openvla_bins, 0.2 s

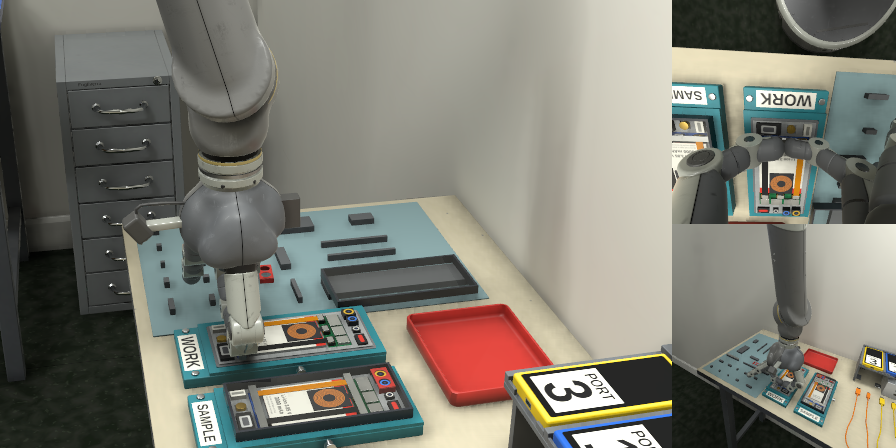R -100 114 1066, -1 89 45, -24 -44 86, 0, tips 0 -12 155, 30 122 159, 0 10 158, -30 119 162. Base. Camera 590, 1 -90 -44

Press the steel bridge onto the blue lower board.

128 130 130 128 128 128 0 128 128 128 128 128 128 128 128 128 128 128 128 128 128 128
